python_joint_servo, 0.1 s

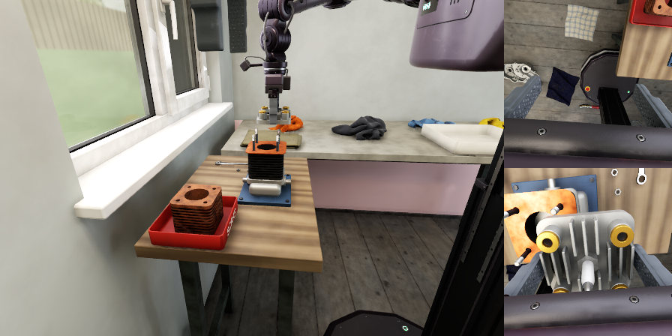R joints 105 61 -115 117 -76 1 -36, 414 -267 217, 0 0 -100, 0 -100 0, 100. L joints 144 45 -129 115 -78 33 151, 434 226 400, 0 0 -100, 0 -100 0, 110. Torso joints 838. Base. Camera 369 512 383, 14 -91 -40, -99 -14 -2
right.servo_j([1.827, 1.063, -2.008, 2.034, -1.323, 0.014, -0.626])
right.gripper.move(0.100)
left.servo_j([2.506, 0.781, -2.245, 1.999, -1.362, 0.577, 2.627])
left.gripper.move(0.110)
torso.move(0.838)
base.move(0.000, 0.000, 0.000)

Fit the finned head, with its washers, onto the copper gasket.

right.servo_j([1.834, 0.963, -2.010, 2.023, -1.302, 0.035, -0.542])
right.gripper.move(0.090)
left.servo_j([2.506, 0.783, -2.245, 2.000, -1.363, 0.578, 2.628])
